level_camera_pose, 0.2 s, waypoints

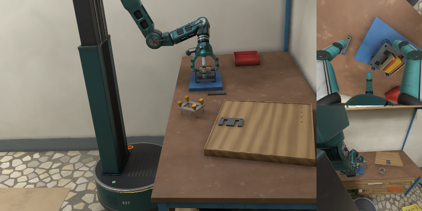R 181 671 1829, 0 100 0, 13 0 99, 122, tips 0 -70 152, 60 35 152, -60 35 152. Base. Camera 774, -4 42 91, 99 10 0
R545668707500600500513500599122t500500500i500500500m500500500 B500500500

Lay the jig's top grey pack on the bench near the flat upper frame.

R545669707500600500513500599122i501501500
